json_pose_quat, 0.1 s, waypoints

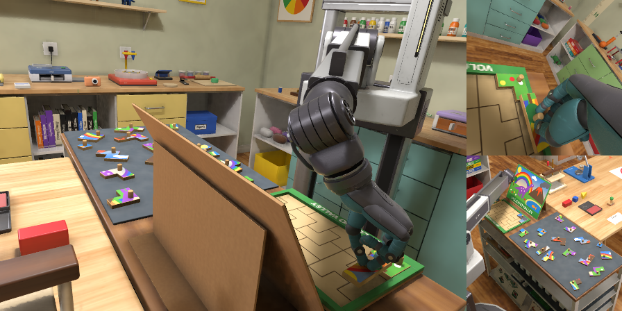R 721 325 58, 1 -1 -100, -44 90 -1, 2, tips 15 41 122, 24 63 123, 6 53 122, -8 30 72, -18 31 64. Base. Camera 1194 398 360, -76 -56 -34, -62 78 9
{"arm": {"position": [0.721, 0.325, 0.058], "rotation": [0.002, -0.224, 0.975, -0.007], "gripper": 0.002, "thumb": [0.015, 0.041, 0.122], "index": [0.024, 0.063, 0.123], "middle": [0.006, 0.053, 0.122], "ring": [-0.008, 0.030, 0.072], "little": [-0.018, 0.031, 0.064]}, "base": [0.000, 0.000, 0.000]}

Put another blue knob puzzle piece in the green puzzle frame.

{"arm": {"position": [0.724, 0.324, 0.050], "rotation": [0.018, -0.203, 0.979, -0.012], "gripper": 0.000, "thumb": [0.016, 0.044, 0.121], "ring": [-0.008, 0.030, 0.071], "little": [-0.017, 0.031, 0.066]}, "base": [0.001, 0.000, 0.000]}
